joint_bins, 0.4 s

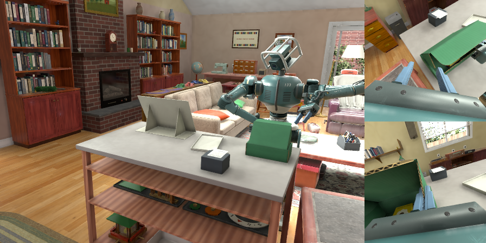R joints 78 19 -120 112 -17 -106 120, 506 -65 117, 100 -9 -2, -9 -99 -5, 2. L joints 125 68 -126 136 54 -44 32, 461 187 213, 70 -34 -63, -64 -68 -36, 58. Torso joints 356. Base. Camera 2139 258 608, -86 -43 -26, -45 89 2

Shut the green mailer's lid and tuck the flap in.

128 128 128 128 128 128 128 0 144 90 140 90 230 105 39 134 128 128 128 128
